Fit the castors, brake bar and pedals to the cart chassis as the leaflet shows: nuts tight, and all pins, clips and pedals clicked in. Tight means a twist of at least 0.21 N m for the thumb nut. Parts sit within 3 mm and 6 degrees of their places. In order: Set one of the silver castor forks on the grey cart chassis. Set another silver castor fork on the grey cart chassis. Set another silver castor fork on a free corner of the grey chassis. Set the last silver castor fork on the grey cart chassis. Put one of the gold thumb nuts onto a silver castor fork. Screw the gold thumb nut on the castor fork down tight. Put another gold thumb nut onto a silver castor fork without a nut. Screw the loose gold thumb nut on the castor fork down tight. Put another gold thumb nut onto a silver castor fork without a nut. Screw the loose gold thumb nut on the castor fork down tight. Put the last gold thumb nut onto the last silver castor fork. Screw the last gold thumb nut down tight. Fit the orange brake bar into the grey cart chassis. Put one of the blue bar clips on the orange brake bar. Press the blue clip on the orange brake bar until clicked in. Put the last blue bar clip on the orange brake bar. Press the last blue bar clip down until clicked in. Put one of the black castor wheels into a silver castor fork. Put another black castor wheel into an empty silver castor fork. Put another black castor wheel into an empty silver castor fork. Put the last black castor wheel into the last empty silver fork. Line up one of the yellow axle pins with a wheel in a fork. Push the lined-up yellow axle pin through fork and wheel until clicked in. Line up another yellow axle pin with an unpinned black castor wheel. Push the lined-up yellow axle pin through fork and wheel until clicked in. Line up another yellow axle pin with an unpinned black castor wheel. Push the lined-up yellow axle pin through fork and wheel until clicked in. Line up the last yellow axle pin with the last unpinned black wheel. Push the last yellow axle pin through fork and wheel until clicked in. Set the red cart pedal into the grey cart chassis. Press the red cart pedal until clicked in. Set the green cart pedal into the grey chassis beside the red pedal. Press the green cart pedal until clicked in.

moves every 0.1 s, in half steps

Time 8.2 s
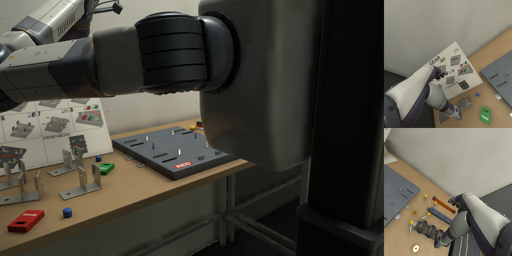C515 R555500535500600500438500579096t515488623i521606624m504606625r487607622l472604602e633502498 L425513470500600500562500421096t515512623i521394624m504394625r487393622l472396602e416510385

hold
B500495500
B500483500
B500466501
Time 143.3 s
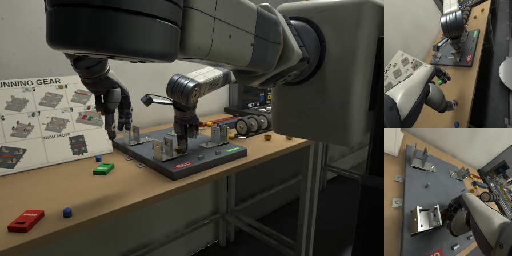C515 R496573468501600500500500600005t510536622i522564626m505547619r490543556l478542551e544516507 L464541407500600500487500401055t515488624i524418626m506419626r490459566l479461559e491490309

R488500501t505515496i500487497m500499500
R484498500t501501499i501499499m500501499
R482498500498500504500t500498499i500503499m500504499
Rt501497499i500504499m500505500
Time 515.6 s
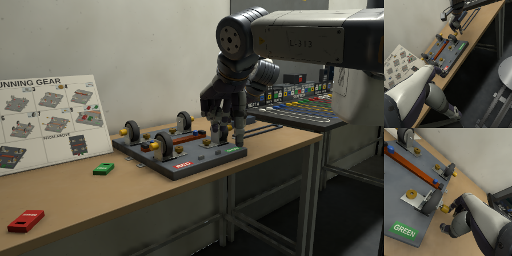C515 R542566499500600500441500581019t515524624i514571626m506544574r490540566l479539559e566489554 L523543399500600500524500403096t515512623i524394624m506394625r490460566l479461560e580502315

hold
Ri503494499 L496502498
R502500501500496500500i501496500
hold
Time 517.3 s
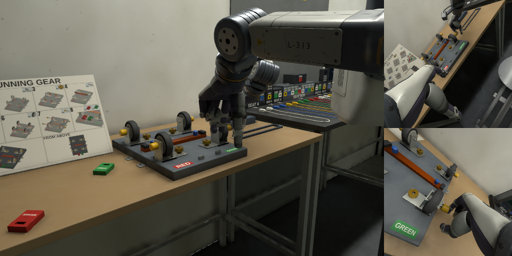C515 R542566499500600500439500579018t515524624i514570625m506544574r490540566l479539559e566489555 L522543399500600500524500403096t515512623i524394624m506394625r490460566l479461560e580502315

R482498486
L496502498
R487500491i502499500
hold
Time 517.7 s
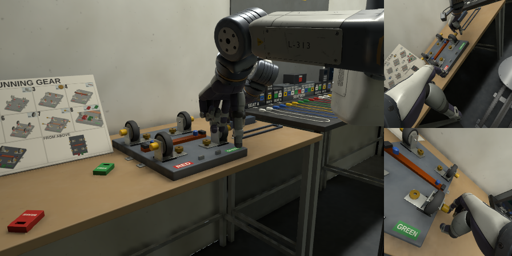C515 R541566498500600500439500579018t515524624i514570625m506544574r490540566l479539559e566489554 L522543399500600500525500403096t515512623i524394624m506394625r490460566l479461560e580502315

hold
hold
R484498487i502499501
R479498484
R479500484
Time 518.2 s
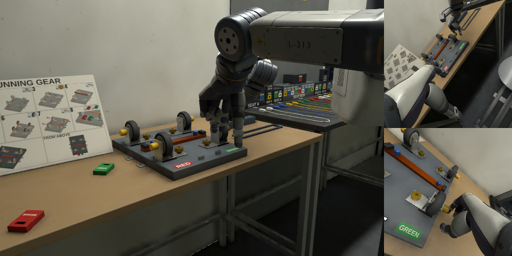C515 R540566497500600500439500579018t515524624i514570626m506544574r490540566l479539559e565489554 L523543399500600500524500403096t515512623i524394624m506394625r490460566l479461560e580502315

Ri503499500
hold
hold
Ri503499500
hold
hold
hold
hold
Ri504498500
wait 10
Ri505499500
hold
hold
hold
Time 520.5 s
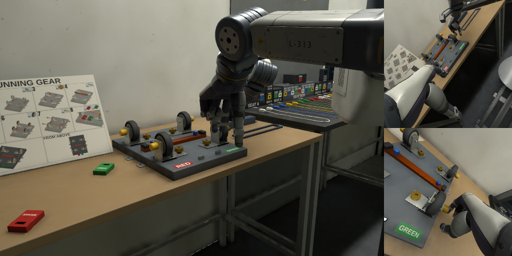C515 R540566497500600500440500580018t515524624i515570626m506544574r490540566l479539559e565490553 L523543399500600500524500403096t515512623i524394624m506394625r490460566l479461560e580502315

hold
hold
hold
hold
hold
hold
Ri504499501
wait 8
Ri503498500
hold
Ri503498499
hold
hold
hold
hold
hold
hold
Ri504499501
R492494494t500503499i502499500 Lt500486501i500509501m500510500
R506484506t501511497i502491498m500500498r500500499l500501499 Lt500483501i500512501m500513500
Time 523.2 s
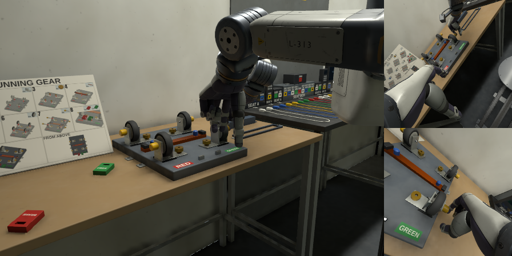C515 R540566497500600500439500580017t515524624i515569625m506544574r490540566l479539559e565489553 L523543399500600500525500403096t515509624i524397625m506396625r490460566l479461560e580502315

R510472524499486502500t501520495i503482495m500500497r500500497l501500497 Lt500485501i500513500m500513500
R497456548500460500500t502523493i503477493m500500497l501500497e572458572 Lt500487500i500511500m500513500
R485450567500436500500t499492502i498507502m500500502r500500501l500500501e611456602 Lt500493500i500512500m500512500
R478452579500420500500m500500502l500500502e643472614 Lt500495500i500501500m500501500
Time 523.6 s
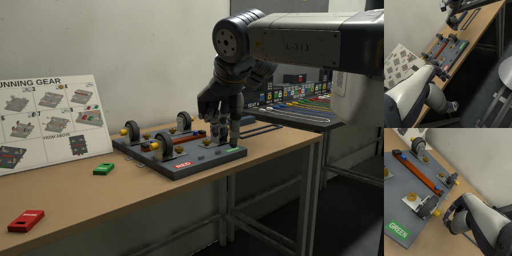C515 R539559505500600499423500564000t516541620i517554622m506544572r491540563l479539557e577483566 L522543398500600500525500403062t515490624i523414626m506414625r490460566l479461560e580502315

R487460579502414501500e661498610 Lt501487499i500504500m500503500r500500499l500499498
R498464576502412501500m500500501l500500501e673516596 Lt500498500i500501500r499500500l500500499
R510466571502414501500e673530579 Lt501489499i500508500m500509499r500500498l500500498
R522470566500420500500i500501500e659538555 Lt500505500i500502500m500503500r500500501l500500501
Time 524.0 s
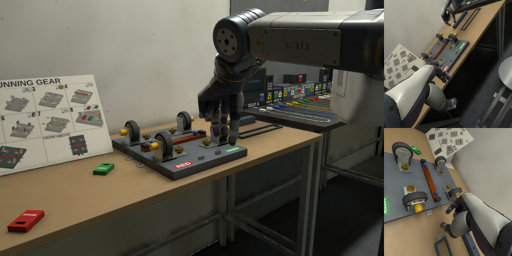C515 R538552520500600500401500512015t515526624i515568625m506544574r490540566l479539559e609485585 L522543399500600500525500403051t515484624i523417626m506418625r490460565l478461559e580502315

R529476561500426500500e636538534
R536478555500430500500
R542478554502430501500
R551478552502430501500
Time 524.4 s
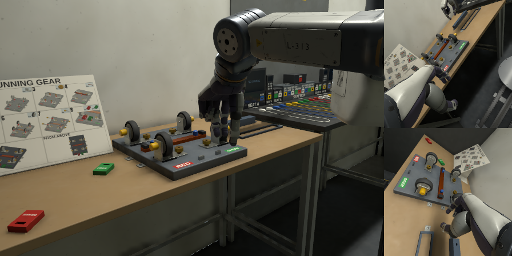C515 R545547531500600500406500465015t515526624i515568625m506544575r490540566l479539559e634493589 L522543399500600500525500403054t515487624i523418626m506419625r490460566l478461560e580502315

R562480553502428501500
R566484546500432500500
R555490534500448500500
R535496519500466500500
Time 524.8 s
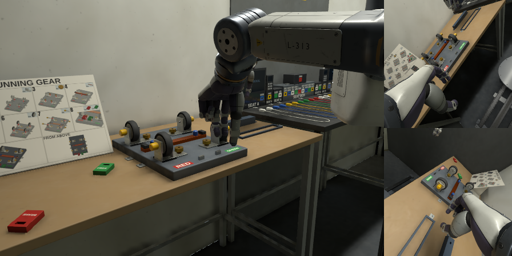C515 R556543540499600499429499429015t515526624i515568625m506544575r490540566l479539559e648501589 L522543399500600500525500403054t515488624i523418626m506419625r490460566l478461560e580502315

R516500508
R505502503501494498500
hold
R500500500
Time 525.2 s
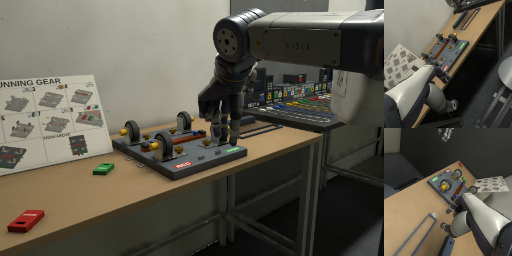C515 R559543541499600500435499424015t515526624i515568625m506544575r490540566l479539559e649502589 L522543399500600500525500403054t515488624i523418626m506419625r490460566l478461560e580502315

R501500498
B502504495
B508511486
B516520475
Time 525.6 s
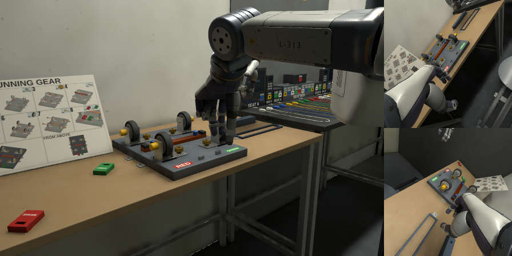C515 R559543541499600499433499426015t515526624i515568625m506544575r490540566l479539559e650502587 L519543400500600500522500402054t515488624i523418626m506419625r490460566l478461560e576502314

L495504497 B522530464
B528539454
B532546446
B534553440
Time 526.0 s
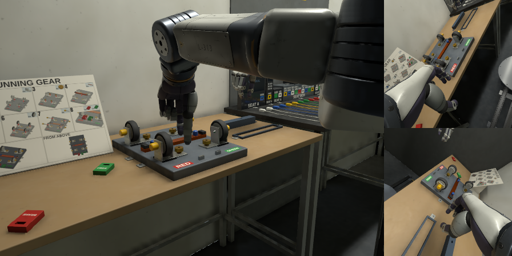C515 R557543538499600500423499436015t515526624i515568625m506544575r490540566l479539559e653502573 L497543404500600500508500400054t515488624i523418626m506419625r490460566l478461560e546502311

B533558437
B531561435
B528561436
B524560438
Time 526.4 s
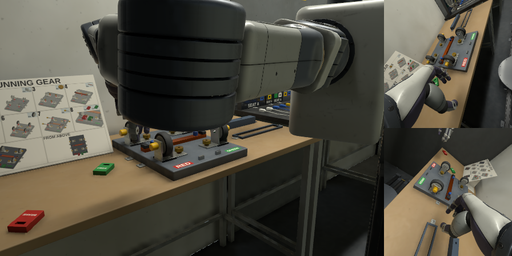C515 R555543529499600500413499451015t515526624i515568625m506544575r490540566l479539559e656502547 L472543409500600500490500401054t515488624i523418626m506419625r490460566l478461560e502502310

R499500502 B519555444
B515550450
B511541458
B506530470
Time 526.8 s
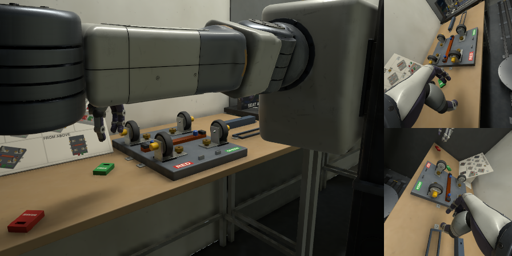C515 R555543521499600500407499464015t515526624i515568625m506544575r490540566l479539559e657502523 L456543413500600500476500403054t515488624i523418626m506419625r490460566l478461560e470502312

B503519480
B502508492
hold
hold
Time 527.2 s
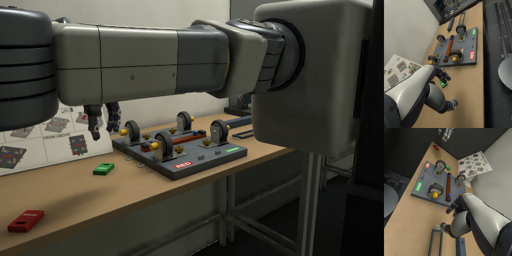C515 R555543520499600500406499466015t515526624i515568625m506544575r490540566l479539559e657502518 L454543414500600500474500403054t515488624i523418626m506419625r490460566l478461560e463502313

hold
hold
hold
hold
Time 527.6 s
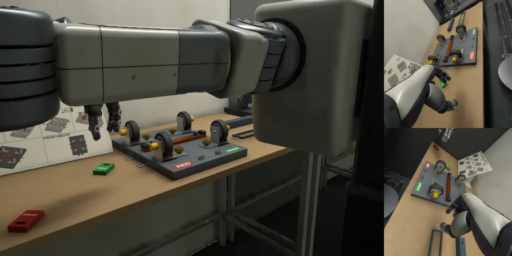C515 R555543520499600500406499466015t515526624i515568625m506544575r490540566l479539559e657502518 L454543414500600500474500403054t515488624i523418626m506419625r490460566l478461560e463502313

hold
hold
hold
L492500494500490500500
L482502486500476500500
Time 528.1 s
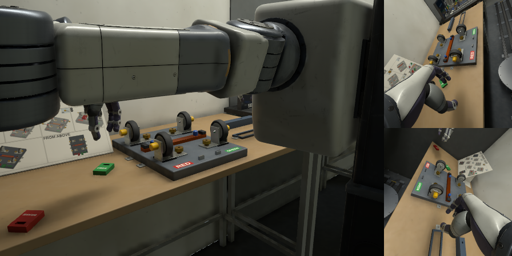C515 R555543520499600500406499466015t515526624i515568625m506544575r490540566l479539559e657502518 L453543414500600500476500403054t515488624i523418626m506419625r490460566l478461560e463502312

L468514471500456500500
L454526462500440500500
L446538453500428500500
L444542452500424500500
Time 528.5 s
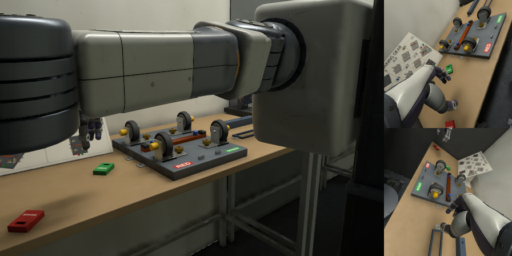C515 R555543520499600500406499466015t515526624i515568625m506544575r490540566l479539559e657502518 L445548407500600500512500401054t515488624i523418626m506419625r490460566l478461560e471505305

L444546452500424500500
L441548453499422502500e530510477
L441550453499424502500e521510486
L441552453500422500500
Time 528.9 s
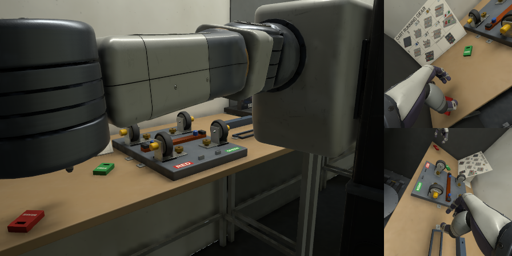C515 R555543520499600500406499466015t515526624i515568625m506544575r490540566l479539559e657503518 L434557398500600500560500420054t515488624i523418626m506419625r490460566l478461560e477507301

L442552451500422500500
L442554451499422502500
L443554454499424502500
L446552457499428502500
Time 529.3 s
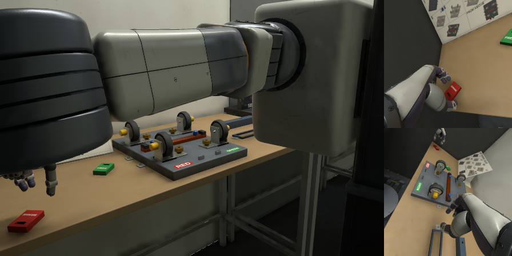C515 R555543520499600500406499466015t515526624i515568625m506544575r490540566l479539559e657502518 L423567389500600500592500460054t515488624i523418626m506419625r490460566l478461560e476506301

L457542466500442500500
L470532475500460500500
L484518487500480500500
L494508494499492502500
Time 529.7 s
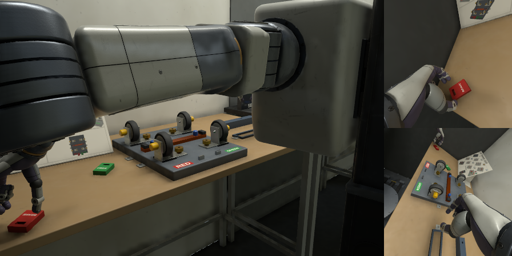C515 R555543520499600500406499466015t515526624i515568625m506544575r490540566l479539559e657502518 L416574383500600501599500489054t515488624i523418626m506419625r490460566l478461560e472505305

hold
L500502500498498499500
hold
L500500500
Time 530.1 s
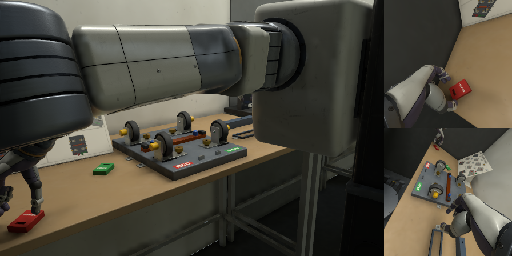C515 R555543520499600500406499466015t515526624i515568625m506544575r490540566l479539559e657502518 L416574383500600500600500491054t515488624i523418626m506419625r490460566l478461560e471505305

hold
hold
L500500500
L500502500
L500512500
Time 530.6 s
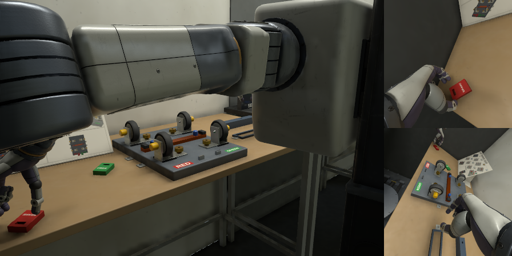C515 R555543520499600500406499466015t515526624i515568625m506544575r490540566l479539559e657502518 L416574383500600500600500491054t515488624i523418626m506419625r490460566l478461560e471505305

L500524500502500501500
L500534500
L502536501
L500528500
